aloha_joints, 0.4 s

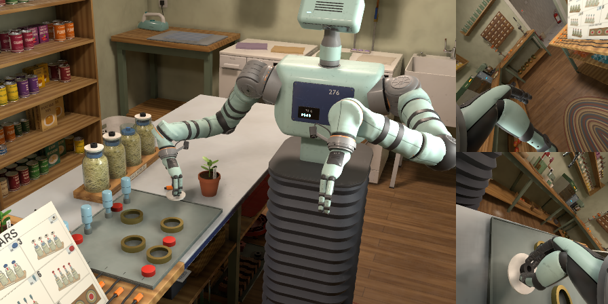R joints -31 29 36 117 106 -97 -32, 199 -449 68, 0 0 -100, 77 64 0, 17, tips 12 24 104, 17 54 106, 3 54 105. L joints 71 39 -42 98 85 -118 96, 555 109 322, 0 0 -100, -100 0 0, 81, tips 13 10 103, 18 -89 104, 3 -90 105. Torso joints 314. Base. Camera 1678 261 901, -87 -31 -39, -34 94 2
[1.233, 0.683, -0.730, 1.704, 1.482, -2.051, 1.669, 1.00, 0.013, 0.010, 0.103, 0.018, -0.089, 0.104, 0.003, -0.090, 0.105, -0.541, 0.512, 0.625, 2.034, 1.849, -1.699, -0.560, 0.21, 0.012, 0.024, 0.104, 0.017, 0.054, 0.106, 0.003, 0.054, 0.105, 0.314, 0.000, 0.000, 0.000]

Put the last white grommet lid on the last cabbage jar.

[1.231, 0.683, -0.730, 1.704, 1.480, -2.049, 1.668, 1.00, 0.013, 0.010, 0.103, 0.018, -0.089, 0.104, 0.003, -0.090, 0.105, -0.731, 0.578, 0.938, 2.010, 2.051, -1.697, -0.450, 0.02, 0.013, 0.034, 0.102, 0.017, 0.045, 0.103, 0.003, 0.052, 0.104, 0.315, 0.000, 0.000, 0.000]
